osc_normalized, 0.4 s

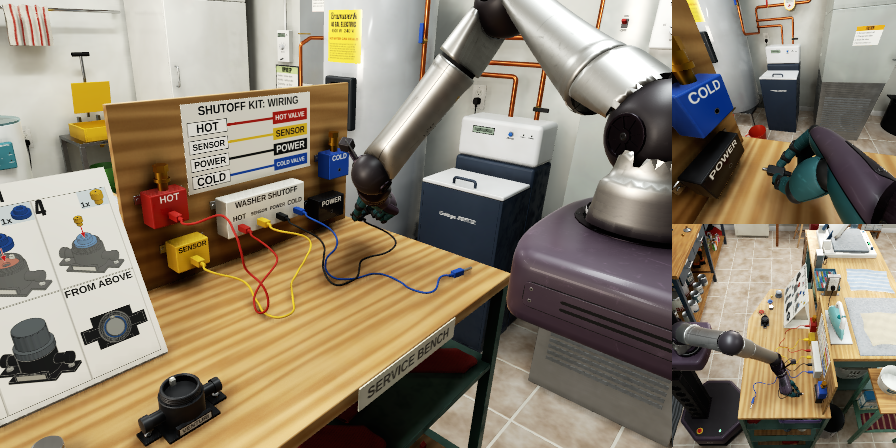R 637 -178 69, 63 -6 -78, -10 -100 0, 1, tips 16 35 124, 18 57 126, 7 45 63, -11 43 56, -22 41 51. Base. Camera -41 624 467, 64 -68 -37, -72 -69 2

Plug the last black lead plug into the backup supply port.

[0.189, 0.002, -0.024, 0.000, 0.002, 0.024, 1.00, 0.003, -0.008, 0.003, -0.002, 0.008, 0.003, 0.000, 0.000, 0.000, 0.000, 0.000, 0.000, 0.000, 0.000, 0.000, 0.000, 0.000, 0.000]
